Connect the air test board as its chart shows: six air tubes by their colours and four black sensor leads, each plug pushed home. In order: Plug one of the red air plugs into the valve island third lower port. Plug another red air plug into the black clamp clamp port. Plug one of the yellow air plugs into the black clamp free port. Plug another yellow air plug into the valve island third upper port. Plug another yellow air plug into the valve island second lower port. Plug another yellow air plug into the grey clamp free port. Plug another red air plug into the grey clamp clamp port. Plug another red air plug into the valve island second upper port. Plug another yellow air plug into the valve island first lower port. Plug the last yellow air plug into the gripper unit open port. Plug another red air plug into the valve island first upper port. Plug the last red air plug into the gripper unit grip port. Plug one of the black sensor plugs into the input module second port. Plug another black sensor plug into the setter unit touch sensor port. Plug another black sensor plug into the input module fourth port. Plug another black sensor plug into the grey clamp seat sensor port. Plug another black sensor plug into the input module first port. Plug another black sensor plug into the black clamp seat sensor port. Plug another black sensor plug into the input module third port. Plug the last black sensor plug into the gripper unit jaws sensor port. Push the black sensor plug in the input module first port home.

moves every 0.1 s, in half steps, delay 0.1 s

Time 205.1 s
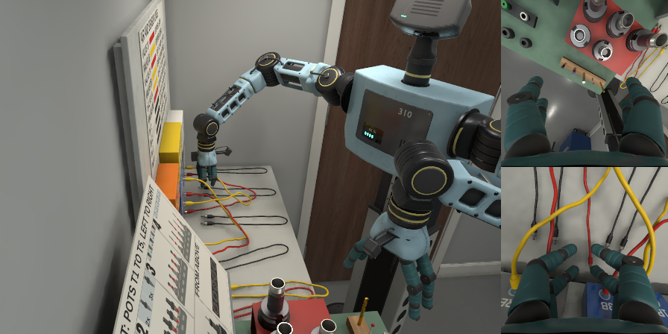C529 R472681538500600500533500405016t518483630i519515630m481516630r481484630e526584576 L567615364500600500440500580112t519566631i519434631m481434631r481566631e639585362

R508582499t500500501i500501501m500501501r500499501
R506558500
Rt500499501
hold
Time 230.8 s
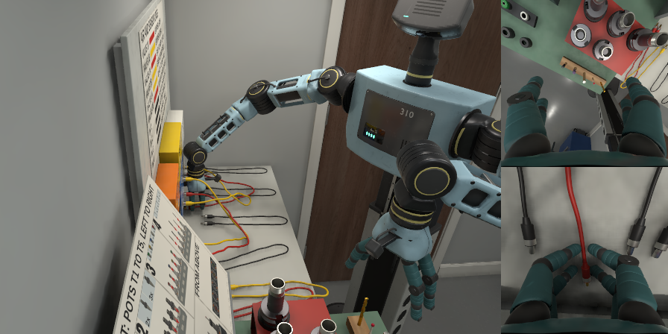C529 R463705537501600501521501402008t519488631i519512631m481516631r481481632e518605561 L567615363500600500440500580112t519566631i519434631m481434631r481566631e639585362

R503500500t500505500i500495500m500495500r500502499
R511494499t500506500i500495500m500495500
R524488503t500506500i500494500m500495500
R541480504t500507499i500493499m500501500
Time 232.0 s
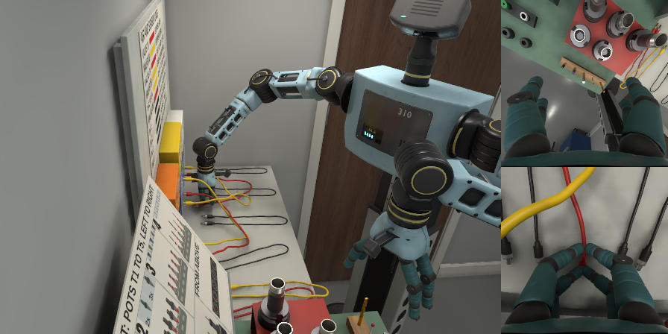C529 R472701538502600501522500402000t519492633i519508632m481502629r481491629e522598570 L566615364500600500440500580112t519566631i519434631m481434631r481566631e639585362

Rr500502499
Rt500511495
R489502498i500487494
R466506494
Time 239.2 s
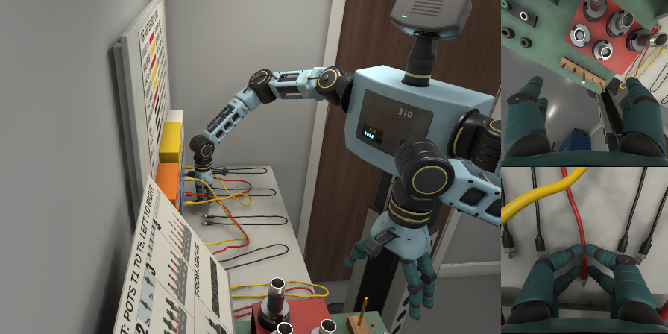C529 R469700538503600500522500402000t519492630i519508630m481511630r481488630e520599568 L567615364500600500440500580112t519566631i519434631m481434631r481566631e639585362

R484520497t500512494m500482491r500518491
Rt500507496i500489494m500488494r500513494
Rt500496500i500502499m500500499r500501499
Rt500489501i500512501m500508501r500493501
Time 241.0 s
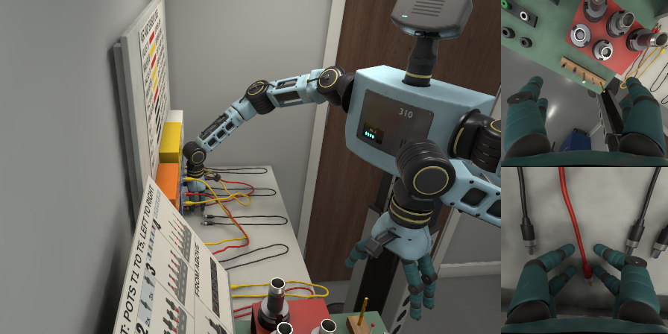C529 R463705537502600500521500402025t519479631i519520631m481520630r481479630e518605561 L567615364500600500440500580112t519566631i519434631m481434631r481566631e639585362

Rm500501501
Rt500503499i500496499m500497500r500503500
Rt500507498i500490497m500491498r500510498
Rt500511497i500484495m500485495r500516495
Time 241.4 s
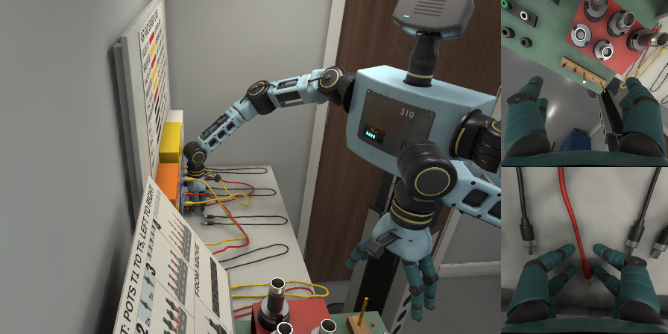C529 R463706537501600501521500402019t519482630i519517630m481519630r481480630e518606561 L567615363500600500440500580112t519566631i519434631m481434631r481566631e639585362

Rt500498501i500503501m500501501r500500501
R503514500m500506503
Rt500491503m500510504r500491504
Rt500500502i500500502m500507503r500494503
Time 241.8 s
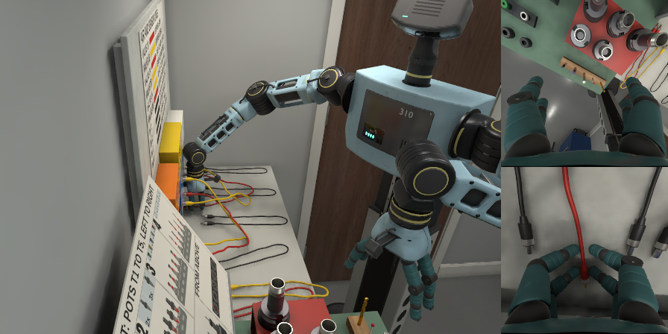C529 R462706537502600500521500402015t519484630i519515630m481514629r481485629e518606561 L567615363500600500440500580112t519566631i519434631m481434631r481566631e639585362

Rm500505502
hold
Rt500504500i500496500r500496501
Rt500505500
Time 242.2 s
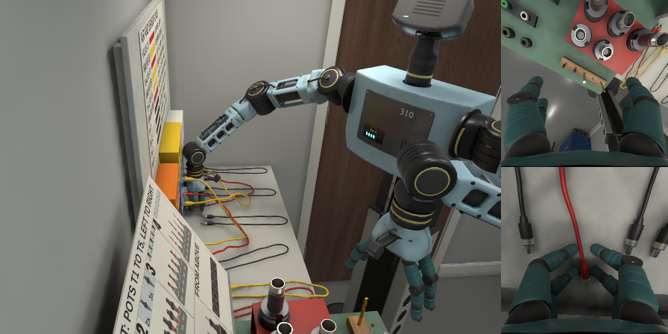C529 R462706537502600501521500402016t519484631i519516631m481516630r481483630e518606561 L567615363500600500440500580112t519566631i519434631m481434631r481566631e639585362

Ri500495500
Rt500504499i500493498m500495499r500505499
Rt500508497i500487495m500486496r500514496
Rt500512495i500483492m500480493r500520493
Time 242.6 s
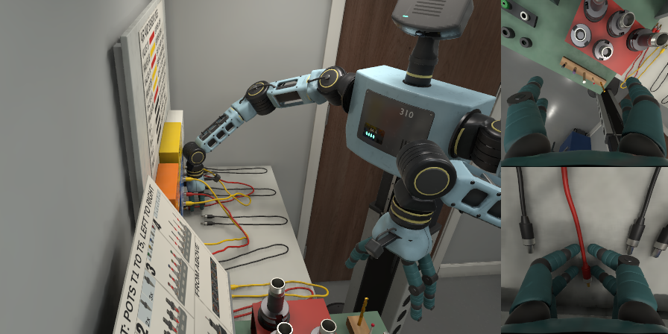C529 R462706537502600500522500402004t519489630i519509629m481516630r481486629e518606561 L567615363500600500440500580112t519566631i519434631m481434631r481566631e639585362

hold
hold
Rt500510496
hold
Rm500483494
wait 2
R503510505
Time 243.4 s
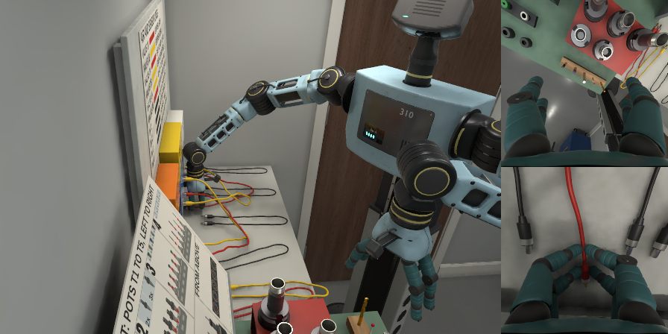C529 R462706537502600500522500402001t519490630i519507629m481513629r481489629e518606561 L567615363500600500440500580112t519566631i519434631m481434631r481566631e639585362

R503506505
R503502505i500487494
R505496504r500515494
R517490505m500483493
R532484506
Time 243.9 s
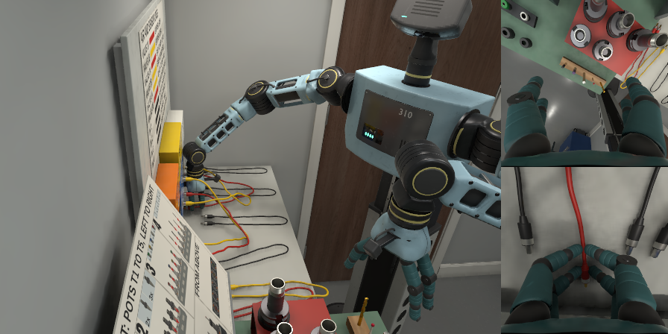C529 R462706537502600500522500402001t519490630i519507629m481513630r481488629e518605561 L567615364500600500440500580112t519566631i519434631m481434631r481566631e639585362

R552476508r500516493
R563474507
R550480504
hold
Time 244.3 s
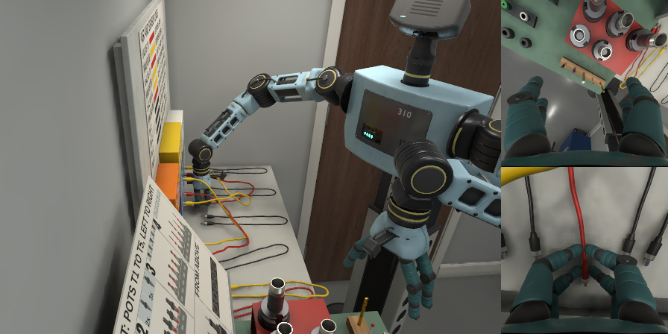C529 R469703538502600501521500402001t519490630i519507629m481512630r481488630e521600568 L567615364500600500440500580112t519566631i519434631m481434631r481566631e639585362

R510496501
hold
hold
hold
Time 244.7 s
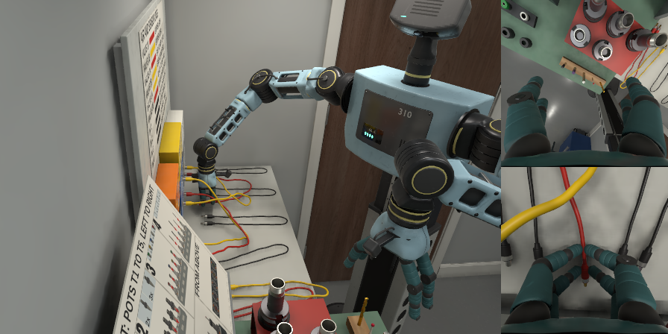C529 R473701538503600501522500402001t519490630i519507629m481512630r481488630e522598570 L567615364500600500440500580112t519566631i519434631m481434631r481566631e639585362

R504464501500502500500t500513494i500483491m500480490r500519490
R507430501i500482491m500479490r500520490
R510404501499504502500
R511398499499504502500
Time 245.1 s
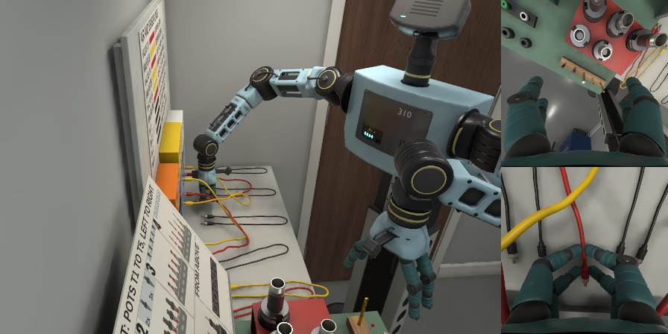C529 R473697538503600501521500402001t519490630i519507629m481512630r481489630e522594571 L567615364500600500440500580112t519566631i519434631m481434631r481566631e639585362

R510396498499504502500i500482490
R507396495500504500500
R504396495500504500500
R501396490500504500500
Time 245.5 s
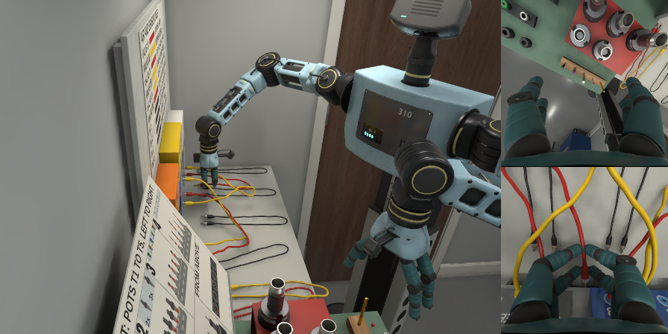C529 R474677538501600500518500402001t519490630i519507629m481512630r481488630e527581578 L567615364500600500440500580112t519566631i519434631m481434631r481566631e639585362

R502400480500504500500
R502408467500504500500
R503432444500504500500
R503458420499506502500
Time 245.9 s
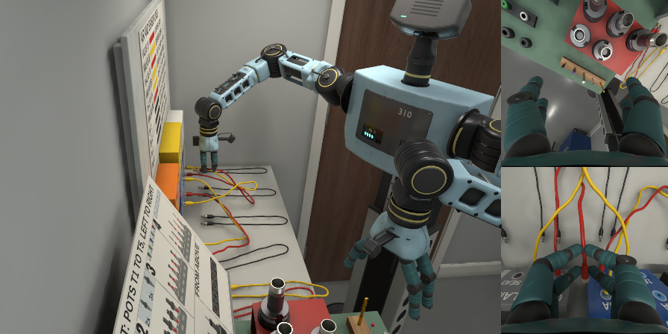C529 R474662535500600500516500401001t519490630i519507629m481512630r481488630e529577579 L567615364500600500440500580112t519566631i519434631m481434631r481566631e639585362

R505484403499506502500
R505502400499506502500
R503518409499506502500
R498530424500506503500
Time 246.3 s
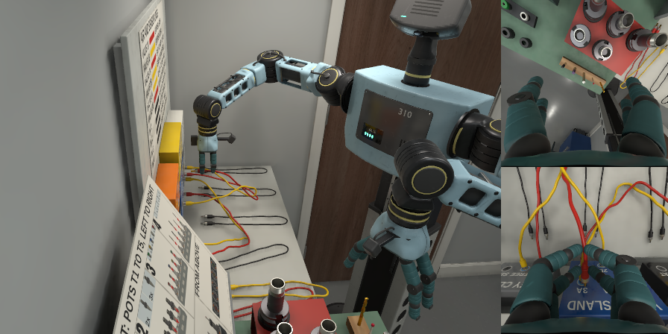C529 R474657521500600500513500401000t519490630i519507629m481512630r481488630e525583576 L567615364500600500440500580112t519566631i519434631m481434631r481566631e639585362

R491540450e470542461
R486540474
R487528491499500502500t500513494
R494514498
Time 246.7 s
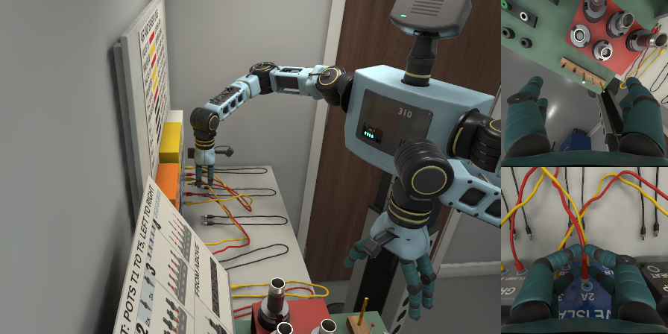C529 R473664510499600500510501401000t519490630i519507629m481512630r481488630e519591569 L567615364500600500440500580112t519566631i519434631m481434631r481566631e639585362

hold
hold
hold
hold
R500498500
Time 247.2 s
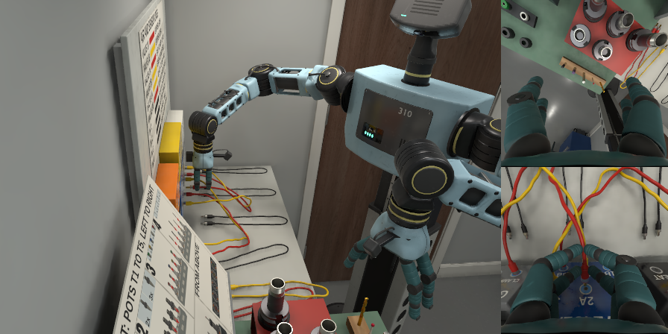C529 R472666510498600500510500401000t519490630i519507629m481512630r481488630e519592568 L567615364500600500440500580112t519566631i519434631m481434631r481566631e639585362

R497500500
R492502501499498502500
R490502499
R489502498
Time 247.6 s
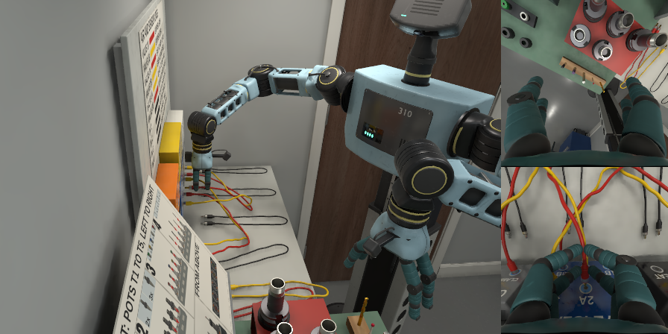C529 R471666510498600499511500401000t519490630i519507629m481512630r481488630e519592568 L567615364500600500440500580112t519566631i519434631m481434631r481566631e639585362

R489502498
R490504499502500501500
R491502498
R493500499
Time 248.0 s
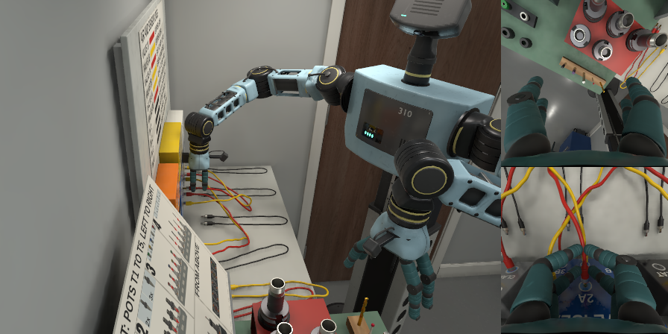C529 R468667509498600500511500401000t519490630i519507629m481512630r481488630e518593567 L567615364500600500440500580112t519566631i519434631m481434631r481566631e639585362

hold
hold
hold
Rt500514494m500478489r500521490
R497500500t500514493i500481489r500522489
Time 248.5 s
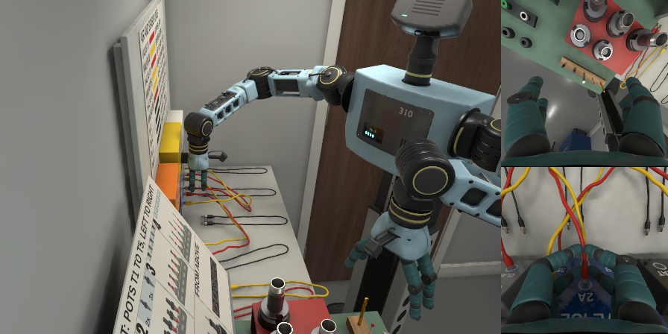C529 R468667509498600500511500401000t519490630i519507629m481512630r481488630e518594566 L567615364500600500440500580112t519566631i519434631m481434631r481566631e639585362

R496502502m500477488
R492502501t500514493
R490500499
R487500499
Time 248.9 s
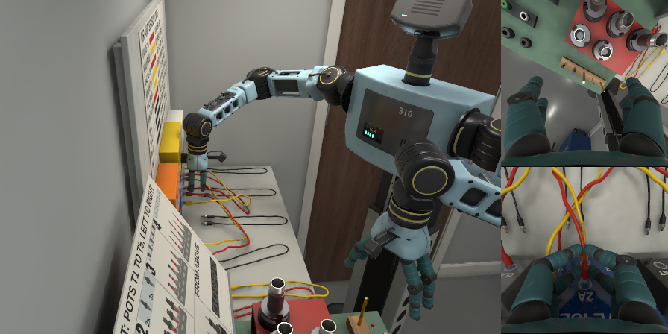C529 R467667509498600500512500401000t519490630i519507629m481512630r481489630e517594566 L567615364500600500440500580112t519566631i519434631m481434631r481566631e639585362

R483500498
R480502498
R479500500
R477502499
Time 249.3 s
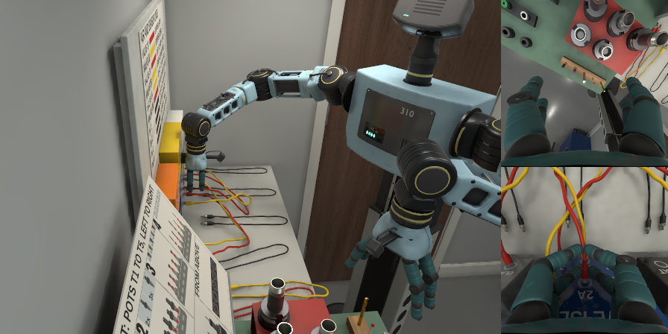C529 R466667509498600500511500401000t519491630i519507629m481512630r481489630e517595564 L568615364500600500440500580112t519566631i519434631m481434631r481566631e639585362

R480502498
hold
hold
hold
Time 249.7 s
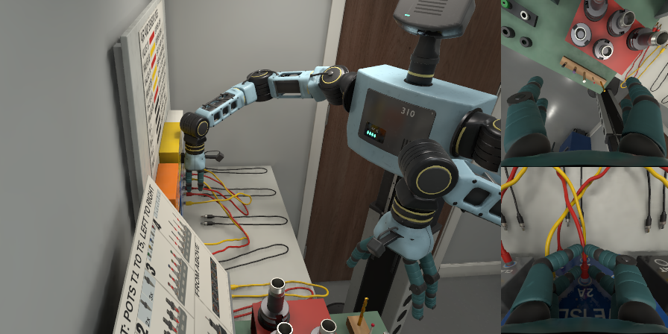C529 R465667509498600500512500401000t519491630i519507629m481512630r481489630e516596563 L568615364500600500440500580112t519566631i519434631m481434631r481566631e639585362

R492500501
R502498501500500500500t500510495i500486493m500482492r500517492
R503498503t500500499i500499499m500495498r500504498
R504496501t500491501i500511502m500506501r500493501
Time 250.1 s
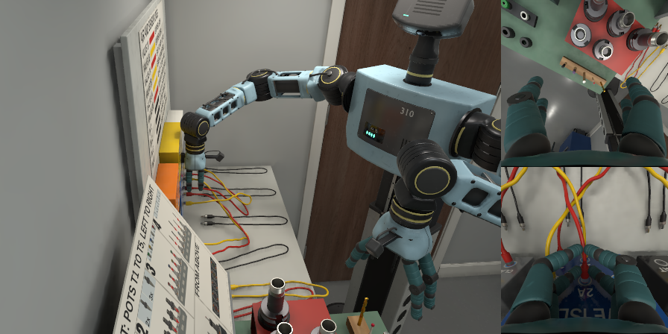C529 R465666509498600500512501401000t519490630i519507629m481512630r481489630e517595564 L567615364500600500440500580112t519566631i519434631m481434631r481566631e639585362

R511484502t500489501i500514502m500509501r500491501
R523468501t500489501i500515502m500509501r500491501
R548448497t500495501i500508501m500506501r500494501
R573434484m500502500r500498500
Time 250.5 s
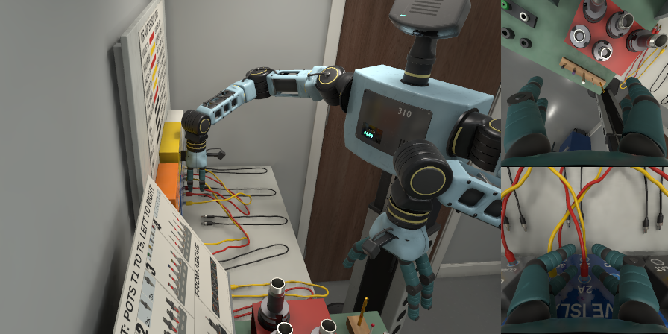C529 R468662509498600500512501401026t519479631i519521631m481521631r481479631e518592567 L566615364500600500440500580112t519566631i519434631m481434631r481566631e639585362

R596436457500498497500
R607446429500496497500
R601464397501494496500
R587478374500494494500e457546428
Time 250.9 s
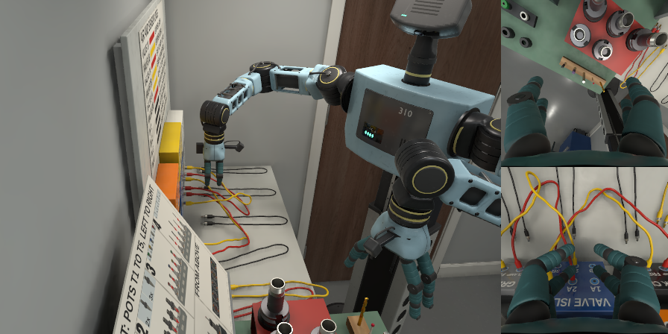C529 R483653501498600500513500401026t519479631i519521631m481521631r481479631e519590569 L567615364500600500440500580112t519566631i519434631m481434631r481566631e639585362

R570490356500492494500
R558494349500492494500
R552498346500492494500
R551502351500492497500
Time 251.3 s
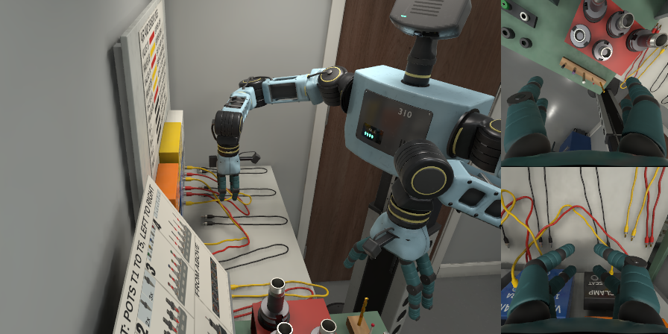C529 R494652476501600501517501401026t519479631i519521631m481521631r481479631e511599554 L567615364500600500440500580112t519566631i519434631m481434631r481566631e639585362

R548520361498492499500
R541544377498494499500
R532570406498496499500
R521590436
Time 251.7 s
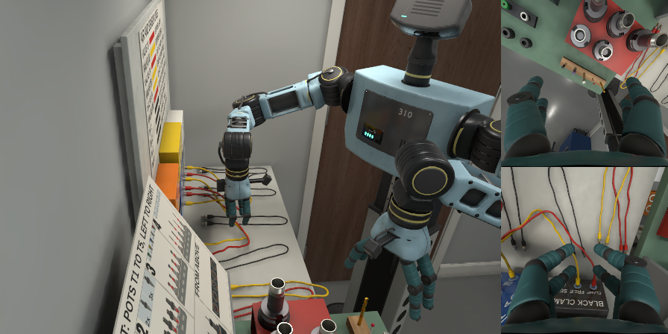C529 R502656453503600502521501402026t519479631i519521631m481521631r481479631e508607530 L567615363500600500440500580112t519566631i519434631m481434631r481566631e639585362

R513604464497498500500
R508608478
R506608484
R505608486
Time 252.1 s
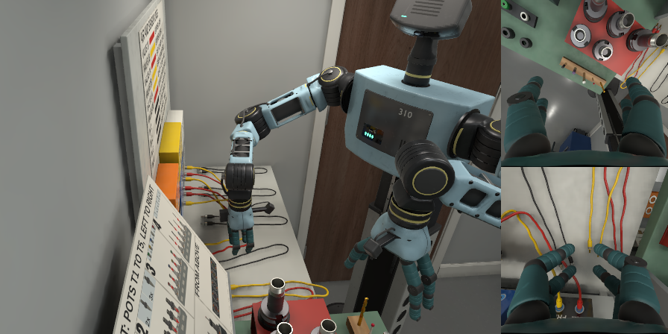C529 R504676445504600502522501403026t519479631i519521631m481521631r481479631e512615520 L567615364500600500440500580112t519566631i519434631m481434631r481566631e639585362

R505610488e522530472
R504604490
R502574494
hold
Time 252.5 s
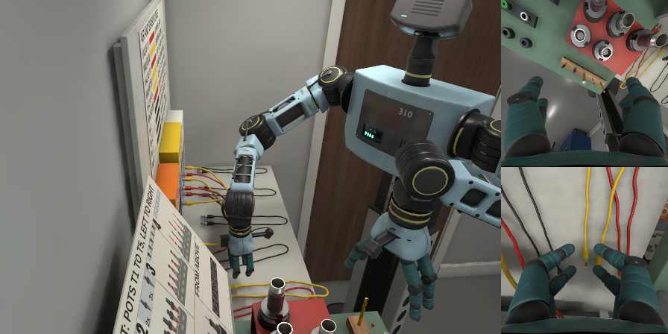C529 R505691442504600502522501403026t519479631i519521631m481521631r481479631e515619516 L567615363500600500440500580112t519566631i519434631m481434631r481566631e639585362

hold
hold
hold
hold
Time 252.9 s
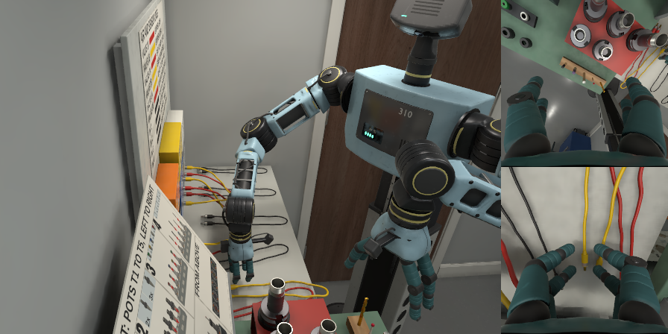C529 R505694442503600501522500402026t519479631i519521631m481521631r481479631e516620515 L567615364500600500440500580112t519566631i519434631m481434631r481566631e640585362

hold
hold
R500500503
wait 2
R499520507500498500500
R498542509500496500500
R499552510
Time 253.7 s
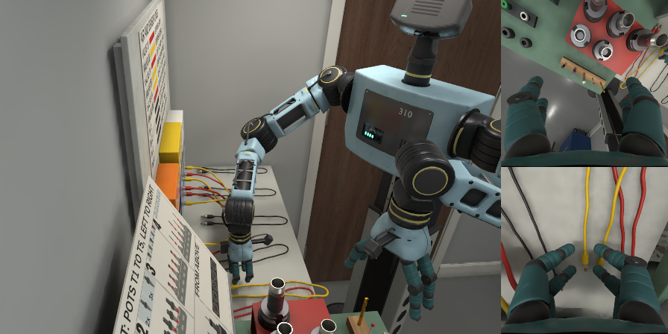C529 R505698443503600501523500403026t519479631i519521631m481521631r481479631e517621515 L567615364500600500440500580112t519566631i519434631m481434631r481566631e639585362

R500548506
R502542504
R503534503
R502522504
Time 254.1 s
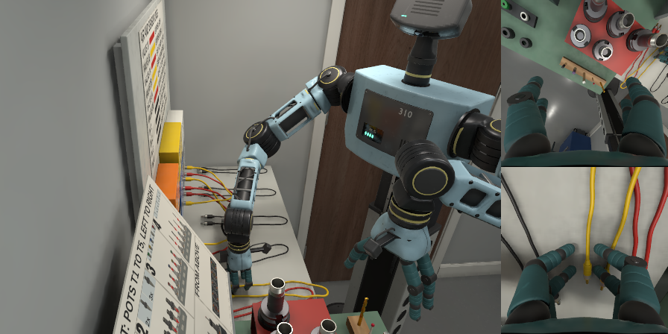C529 R505705443504600501524500403026t519479631i519521631m481520631r481479631e519624513 L567615363500600500440500580112t519566631i519434631m481434631r481566631e639585362

R502512504500500500500
Rr500500501
Rm500500501r500500501
hold
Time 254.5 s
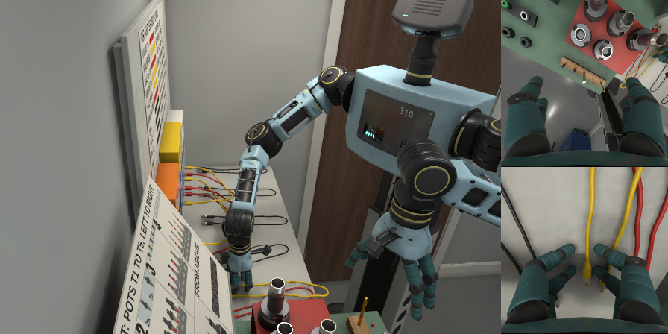C529 R505706443503600501524500403026t519479631i519521631m481520630r481479630e519624513 L567615364500600500440500580112t519566631i519434631m481434631r481566631e639585362

hold
R502512501
Rm500501502r500501502
R503514500
R502514501t500506499i500495500m500496501r500505501
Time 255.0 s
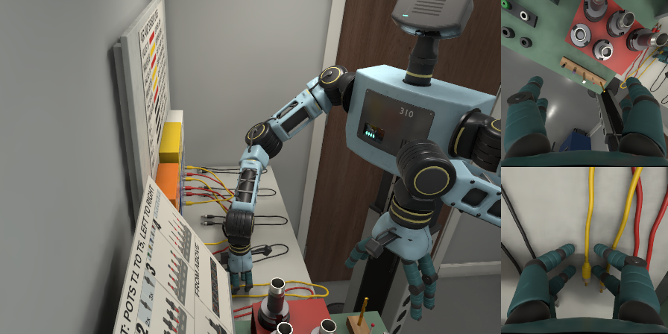C529 R505705443502600501524500403026t519479631i519521631m481519631r481478631e519624512 L567615364500600500440500580112t519566631i519434631m481434631r481566631e639585362

Rm500496500r500511500
Rt500505500i500495500m500495500r500511500
Rt500504500i500495500m500495500r500506499
Rt500504500i500495500m500495500r500507499
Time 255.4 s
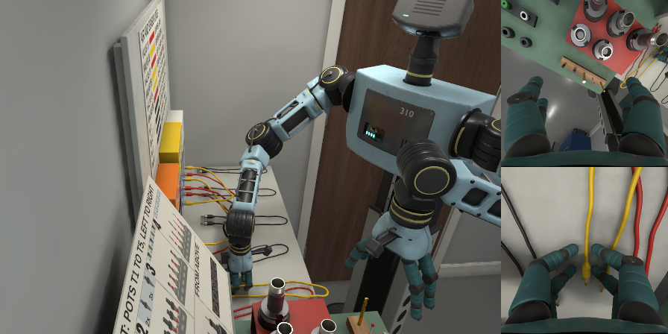C529 R505705443502600502524501403015t519485631i519516631m481516631r481480632e519624512 L567615364500600500440500580112t519566631i519434631m481434631r481566631e639585362

Rt500504500i500495500m500495500
Rr500506500
hold
hold
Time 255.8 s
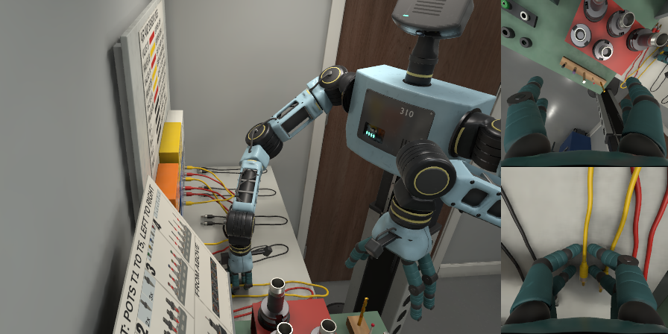C529 R505705442502600501524501403006t519489631i519511631m481513631r481479632e519624512 L567615364500600500440500580112t519566631i519434631m481434631r481566631e639585362

hold
Ri500499500m500499500r500502499
Rt500505498i500492497m500492497r500510497
Rt500510496i500485493m500485493r500517494
Rt500512494i500482491m500481491r500522492
Rt500511495m500485493
hold
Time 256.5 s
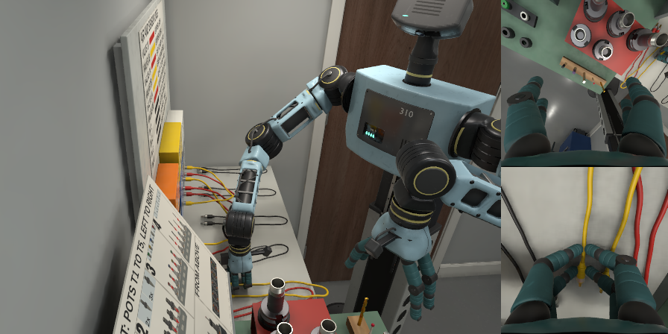C529 R505706443502600501524501403001t519491630i519508630m481508629r481483629e519624512 L567615364500600500440500580112t519566631i519434631m481434631r481566631e639585362

hold
hold
hold
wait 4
R503506503
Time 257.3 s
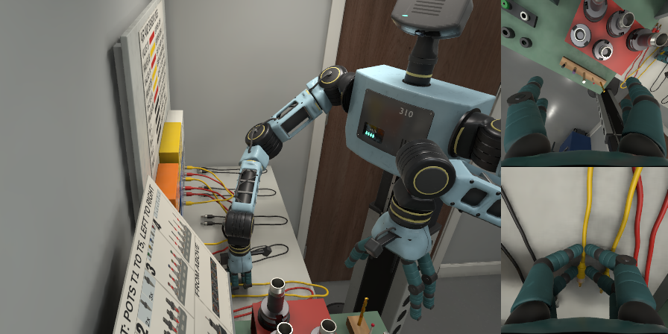C529 R505706443503600501524501403001t519491630i519508630m481508629r481483629e519624512 L567615364500600500440500580112t519566631i519434631m481434631r481566631e639585362

R503502503
R503498503
R502490501
R502476501
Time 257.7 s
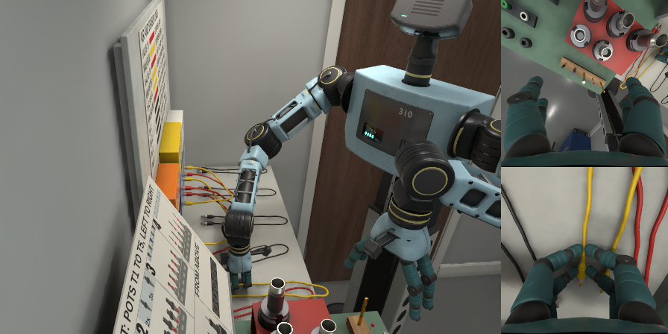C529 R505706443503600501524501403001t519491630i519508630m481508629r481484630e519624512 L567615363500600500440500580112t519566631i519434631m481434631r481566631e639585362

R502464501
R503470503
hold
R502494501
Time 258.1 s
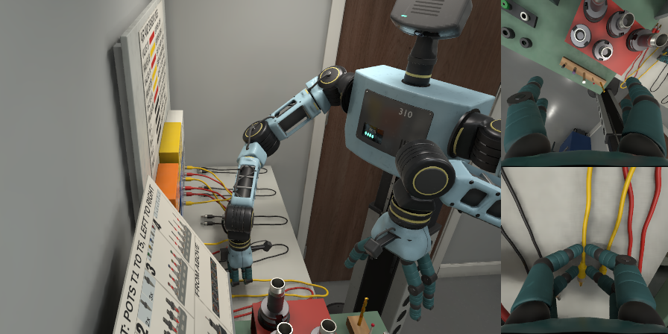C529 R505701443504600501524500403001t519491630i519508630m481508629r481484630e518623514 L567615364500600500440500580112t519566631i519434631m481434631r481566631e640585362

hold
hold
hold
R497458513t500513493i500480489m500482490r500520491
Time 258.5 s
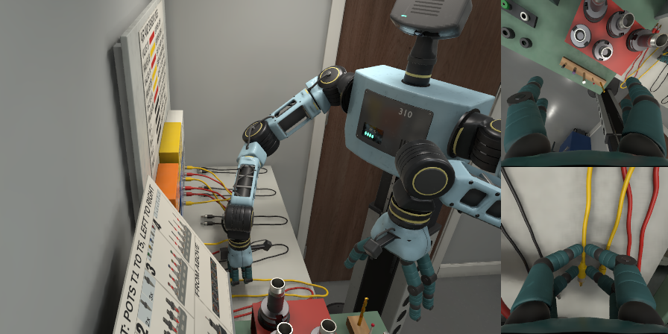C529 R505701442504600501524500403001t519491630i519508630m481508629r481484630e518622514 L567615363500600500440500580112t519566631i519434631m481434631r481566631e639585362

R492418525m500481490r500521491
R486392541502500501500
R482388556504500501500t500514494i500480489
R478400582506502502500e469452574
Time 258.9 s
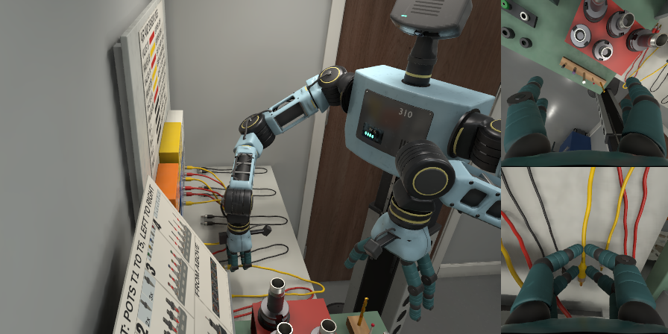C529 R503685448503600501524501403000t519491630i519507630m481508629r481485630e513617522 L567615364500600500440500580112t519566631i519434631m481434631r481566631e640585362

R473416607507502504500
R470434628509502502500t500514493
R467448641509502502500i500479488m500480489
R463462643509502502500
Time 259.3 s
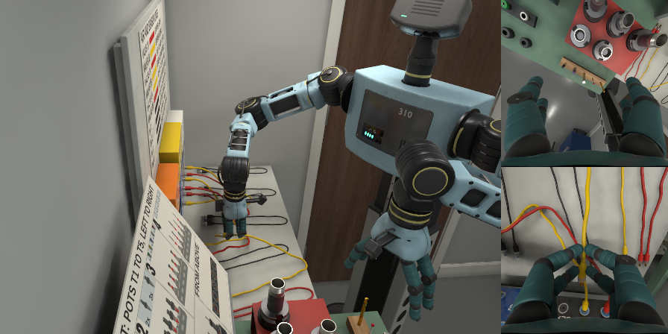C529 R498673468500600505523504403000t519491630i519507630m481508629r481485630e510609540 L567615364500600500440500580112t519566631i519434631m481434631r481566631e639585362

R459476637509500502500
R451498619509500502500
R446518599
R441538573506502502500
